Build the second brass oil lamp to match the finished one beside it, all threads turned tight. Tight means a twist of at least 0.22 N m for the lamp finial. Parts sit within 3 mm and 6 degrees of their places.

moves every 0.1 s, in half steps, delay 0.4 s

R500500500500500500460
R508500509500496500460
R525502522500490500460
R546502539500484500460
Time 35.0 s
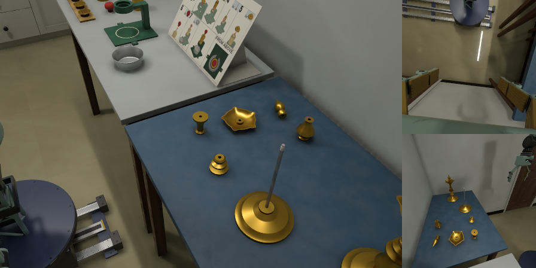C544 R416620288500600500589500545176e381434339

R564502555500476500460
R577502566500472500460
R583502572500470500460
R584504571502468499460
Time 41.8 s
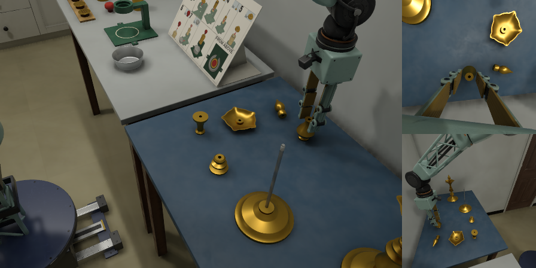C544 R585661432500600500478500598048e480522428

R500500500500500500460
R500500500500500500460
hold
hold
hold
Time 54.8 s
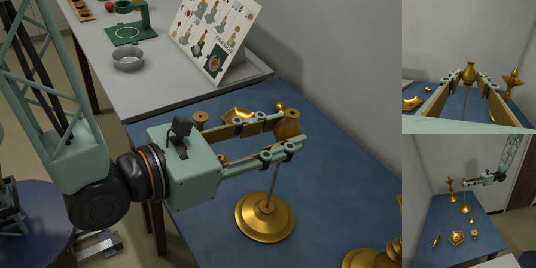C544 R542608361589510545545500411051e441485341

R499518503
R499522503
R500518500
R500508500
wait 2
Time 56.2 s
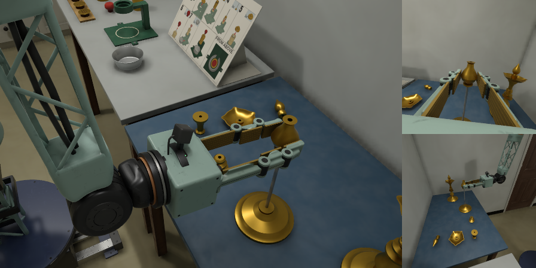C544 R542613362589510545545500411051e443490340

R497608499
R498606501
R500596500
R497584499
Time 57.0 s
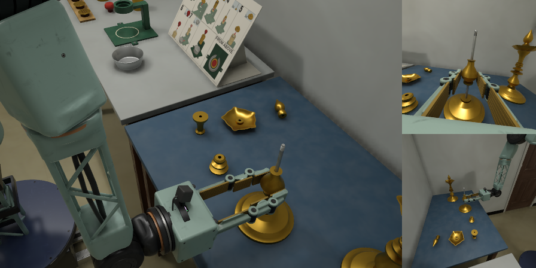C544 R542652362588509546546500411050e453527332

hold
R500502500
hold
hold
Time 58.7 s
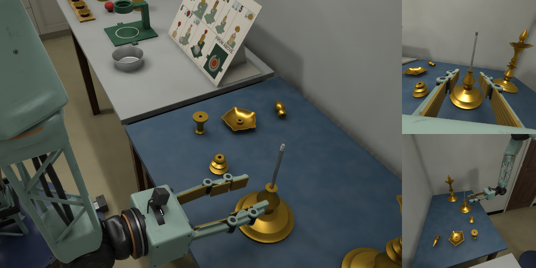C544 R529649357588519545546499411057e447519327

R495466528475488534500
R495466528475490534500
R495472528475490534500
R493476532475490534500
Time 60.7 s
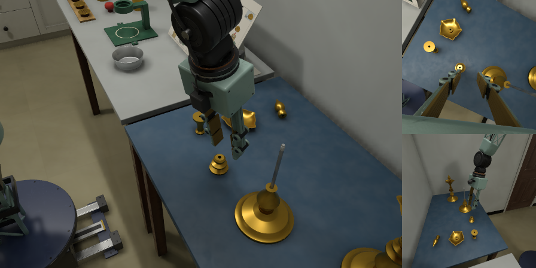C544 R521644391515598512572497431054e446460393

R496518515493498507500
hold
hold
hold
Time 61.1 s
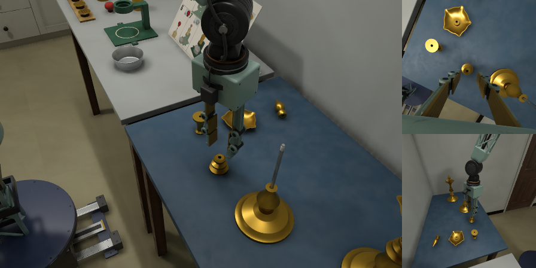C544 R519653400502600502575500434054e455468405

hold
hold
R500504500
R501518502
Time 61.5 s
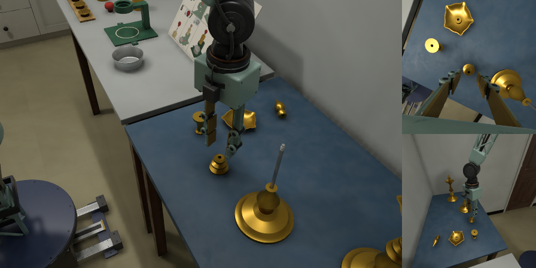C544 R519655401500600500575500434054e457470408

R501536502
R501548502
R498550501
R500538500
R500526500
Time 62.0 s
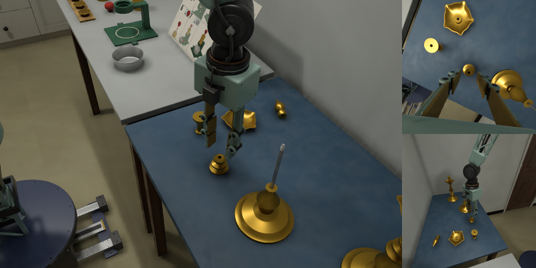C544 R519657401500600500575500434054e457471408

R501512502
hold
R500500500
hold
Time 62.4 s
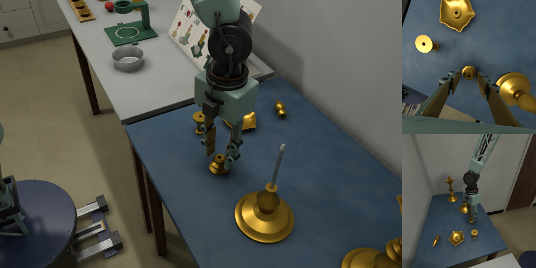C544 R519666401500600500575500434054e462478407

R500500500500500500460
R500498500500500500460
R500500500500500500460
R500500500500500500460
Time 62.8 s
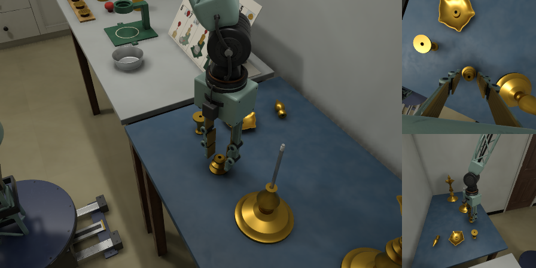C544 R519667401500600500575500434054e462479408

R500500500500500500490
R500500500500500500490
R500500500500500500490
hold
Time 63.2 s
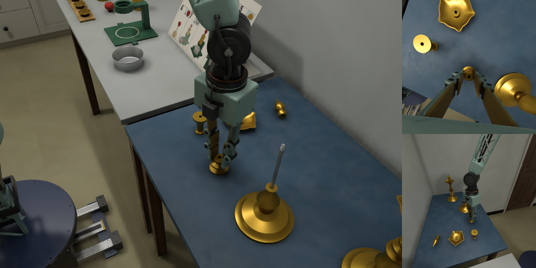C544 R519667401500600500575500434032e462479407

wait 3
R502480499
R502456496
R507424488
R514406478
R522396468
R526394460
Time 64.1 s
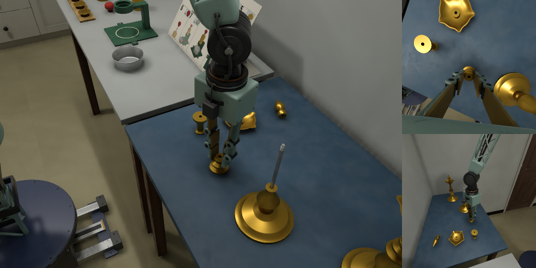C544 R519665401500600500575500434031e462478408

R528398459
R528398459
R528398459
R530398458
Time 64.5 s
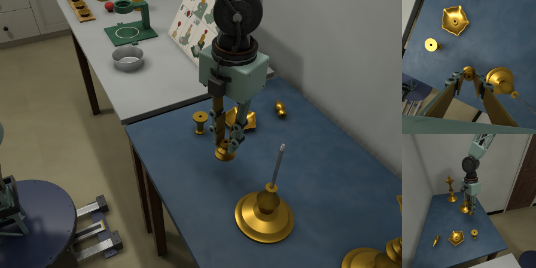C544 R522646396500600500575500434031e454467406

R530398458
R530400458
R534406450
R539418444
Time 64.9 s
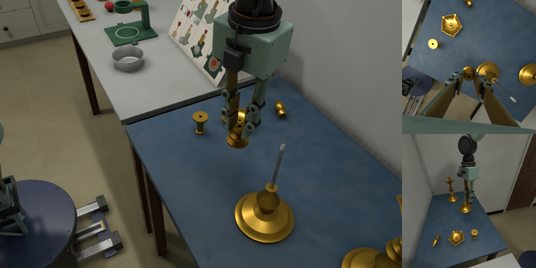C544 R528624388500600500575500434031e446457402

R545448435
R546478432
R540502441
R530508455
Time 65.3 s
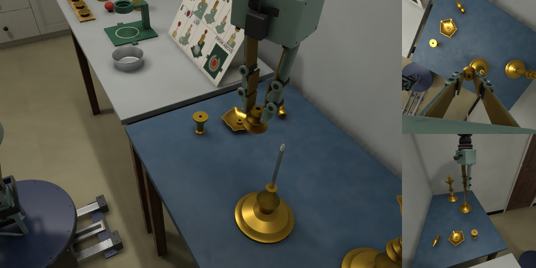C544 R534604378500600500575500434031e440452398

R518508473
R509504489
R503500498
hold
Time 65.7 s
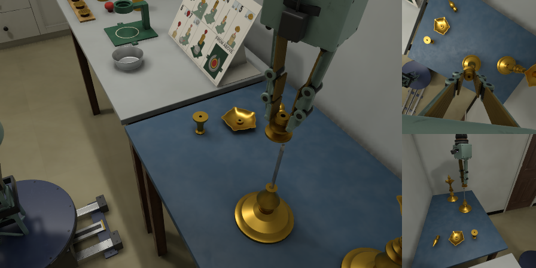C544 R543599365499600501575502434031e443457392

hold
hold
hold
R498510501
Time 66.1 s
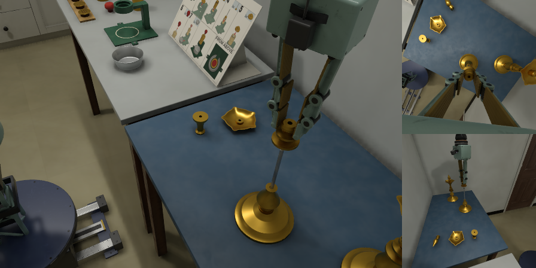C544 R545600363500600500575500434031e445459390

R499518503
R499522503
R498516501
R500508500
R500502500
hold
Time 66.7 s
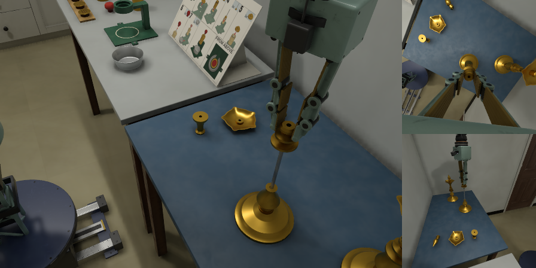C544 R545602363500600500575500434031e445460390

hold
R500520500
R500546500
R500580500
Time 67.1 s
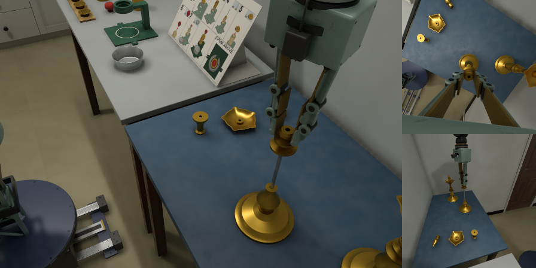C544 R545605363500600500575500434031e446461390

R500594500
R500598500
R500592500
R500574500
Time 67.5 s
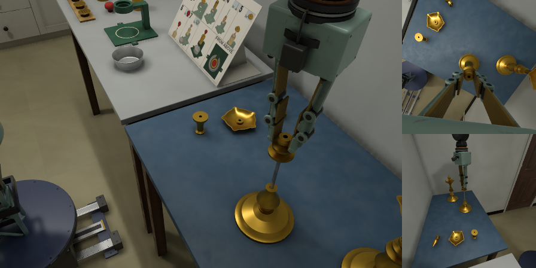C544 R545611363500600500575500434031e448463389

R500556500
R500530500
R500516500500500500527
hold
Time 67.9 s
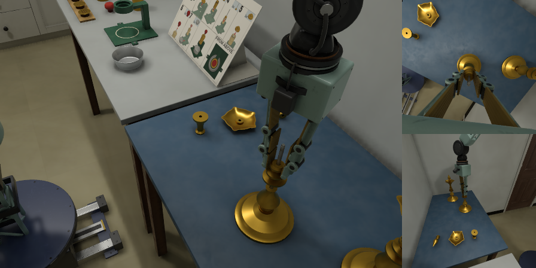C544 R545631363499600500575500434031e454473387

R498504501
hold
hold
hold
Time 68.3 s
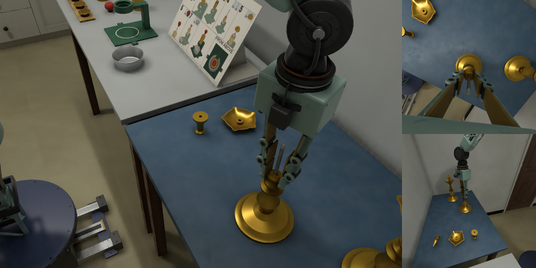C544 R545637363500600500575500434032e457477387

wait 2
R503480501500500500509
R506460505
R523452530
R538466559
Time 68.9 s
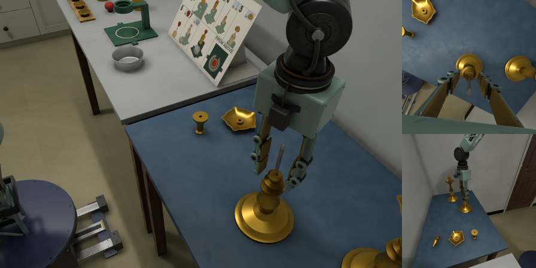C544 R545638363500600500575500434059e457477387

R523490586
R490510596
R458524594
R443530590
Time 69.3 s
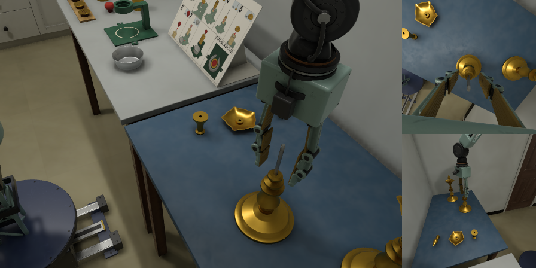C544 R546631365500600500575500434068e456475389

R435530586
R436530587
R436530587
R435532586
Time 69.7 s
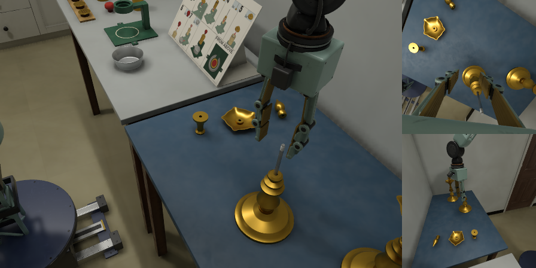C544 R546632384500600499575500434068e457472400

R437530584
R437530584
R436530587
R437530584
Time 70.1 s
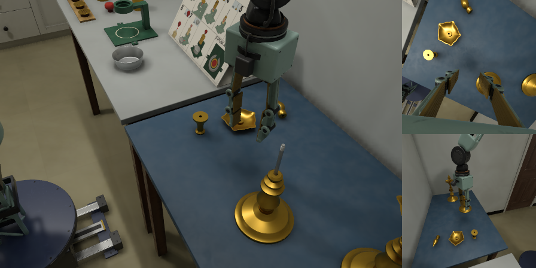C544 R533638402501600499575499434068e454466410

R443528575
R451524567
R461518553
R469514540
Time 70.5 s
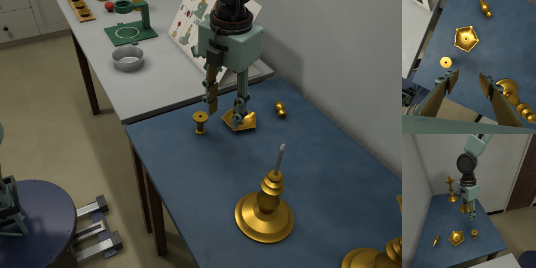C544 R519645420501600499575499434068e452463421

R482508524
R492506513
hold
R500500500
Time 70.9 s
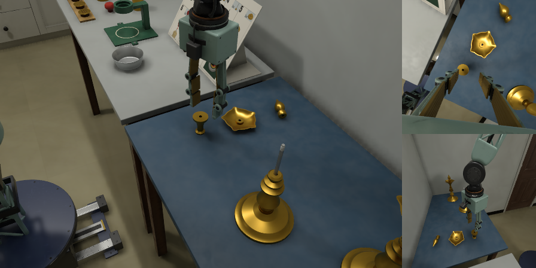C544 R509650434501600499575499434068e451462431

hold
hold
hold
R498518501
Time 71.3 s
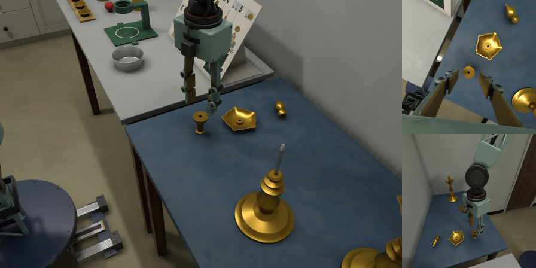C544 R506651438500600499575500434068e451462433

R498538501
R498552501
R498552501
R498540501
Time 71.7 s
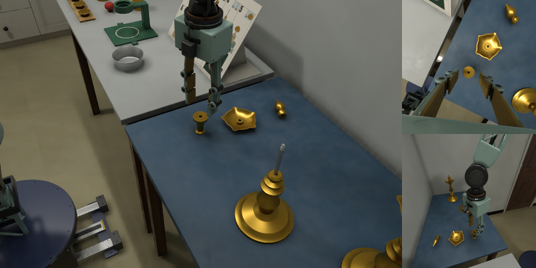C544 R506651437500600500575500434068e451462433

R500528500
hold
R499502498
hold
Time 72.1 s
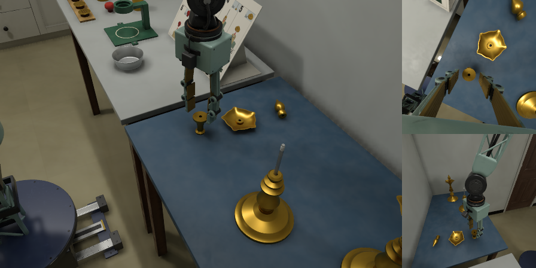C544 R506660438499600500575501434068e456469434

hold
hold
R500500500500500500460
R500500500500500500460
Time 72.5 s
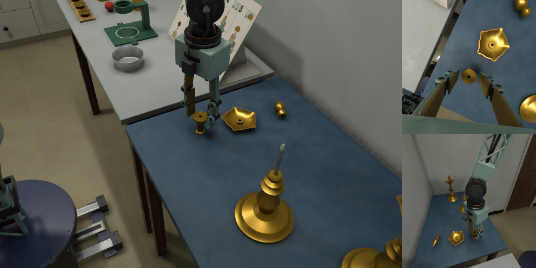C544 R506664438499600500575500434068e458472434

R501500502500500500460
R500500500500500500460
R500500500500500500490
R500500500500500500490
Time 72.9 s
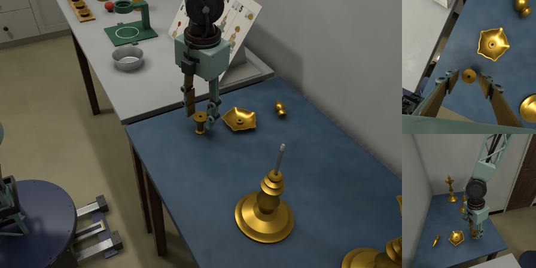C544 R506664437500600500575500434061e458472434

R500500500500500500490
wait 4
R502480499
R503456493
R510430476
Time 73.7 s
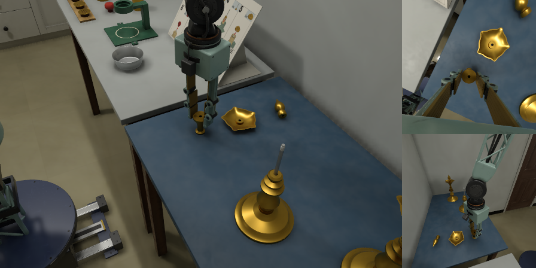C544 R506664438500600500575500434045e458472434

R522416458
R532414440
R538418431
R540424424
R539424425
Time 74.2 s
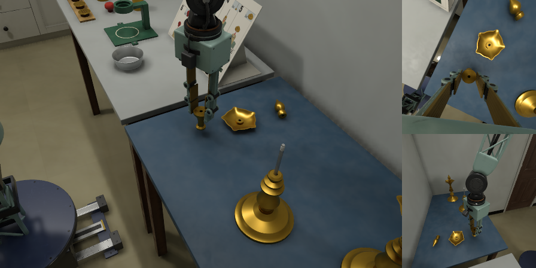C544 R507656436500600500575500434045e454466432

R539422425
R539424425
R539424425
R539424425
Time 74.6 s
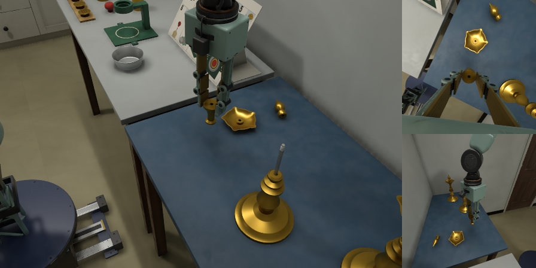C544 R514639422499600501575501434045e448457422

R539424425
R540424427
R539422425
R540424424
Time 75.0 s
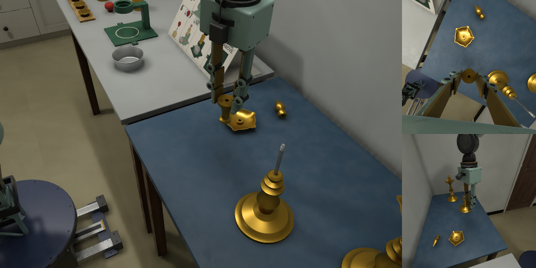C544 R522623407499600501575501434045e442452413

R541436419
R545450416
R545472416
R540490424
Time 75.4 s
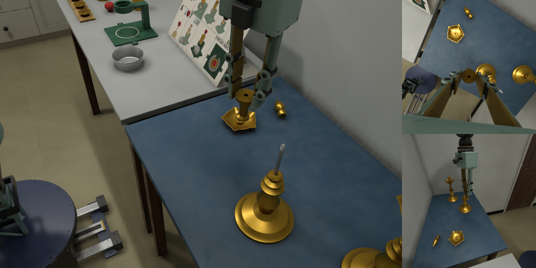C544 R530607391499600501575501434045e439449405

R533504439
R524508454
R514506471
R507506486
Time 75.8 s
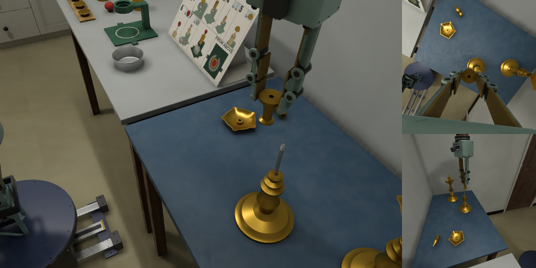C544 R539595374499600501575502434045e440452396

hold
hold
hold
hold
